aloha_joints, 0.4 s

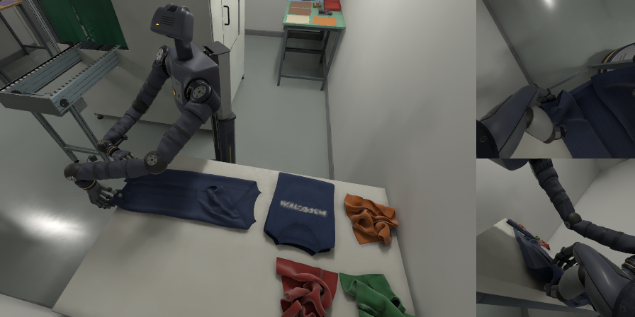R joints 40 9 -51 61 121 -79 -95, 438 102 860, -32 67 -67, -29 60 74, 44, tips 15 18 124, 21 76 125, 4 78 125, -13 76 122, -28 79 110. L joints 65 22 -63 55 60 -101 -7, 570 233 859, -61 42 -67, -55 37 74, 44, tips 15 -18 124, 21 -76 125, 4 -78 125, -13 -75 122, -28 -77 109. Torso joints 703. Base. Camera 382 1002 1767, -34 -56 -75, -85 52 -1
[1.132, 0.377, -1.098, 0.955, 1.043, -1.758, -0.119, 0.46, 0.015, -0.018, 0.124, 0.021, -0.076, 0.125, 0.004, -0.078, 0.125, -0.013, -0.075, 0.122, -0.028, -0.077, 0.109, 0.698, 0.151, -0.888, 1.056, 2.115, -1.371, -1.657, 0.46, 0.015, 0.018, 0.124, 0.021, 0.076, 0.125, 0.004, 0.078, 0.125, -0.013, 0.076, 0.122, -0.028, 0.079, 0.110, 0.703, 0.000, 0.000, 0.000]

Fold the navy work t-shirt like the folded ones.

[1.136, 0.356, -1.101, 0.919, 1.037, -1.745, -0.131, 0.47, 0.015, -0.018, 0.125, 0.021, -0.077, 0.125, 0.004, -0.077, 0.125, -0.013, -0.078, 0.122, -0.028, -0.080, 0.109, 0.701, 0.151, -0.883, 1.031, 2.117, -1.388, -1.675, 0.47, 0.015, 0.017, 0.124, 0.021, 0.077, 0.125, 0.004, 0.077, 0.125, -0.013, 0.078, 0.122, -0.027, 0.080, 0.109, 0.703, 0.000, 0.000, 0.000]
